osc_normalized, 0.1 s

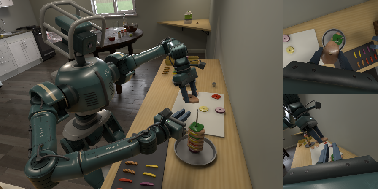R 530 65 283, 16 99 -3, 99 -16 -1, 14. L 494 202 274, 34 -6 -94, -19 -98 -1, 51. Base. Camera 764 -464 704, -56 67 -50, 80 60 -9

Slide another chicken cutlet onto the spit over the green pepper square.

[0.000, 0.000, 0.000, 0.000, 0.000, 0.000, 0.74, 0.003, -0.006, 0.002, 0.000, 0.000, 0.000, 0.10, 0.000, 0.000, 0.000]
